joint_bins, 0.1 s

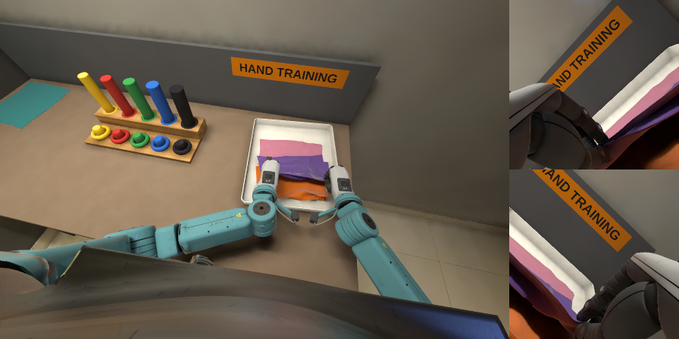R joints -3 22 -28 108 -38 -35 59, 474 -180 858, 56 2 -83, 83 3 56, 0, tips 14 32 124, 21 45 124, 5 44 124. L joints 23 10 -68 93 -49 -71 83, 468 7 857, 56 3 -83, -83 -3 -56, 1, tips 14 -40 124, 21 -54 125, 4 -59 124. Torso joints 370. Base. Head 9 57. Camera 117 10 1412, 53 8 -84, 15 -99 0

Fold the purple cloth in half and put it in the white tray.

125 126 130 127 123 131 130 0 128 128 128 128 128 128 128 128 128 127 128 127 127 125 128 131 1 128 128 128 128 128 128 128 128 128 128 128 128 128 128 128
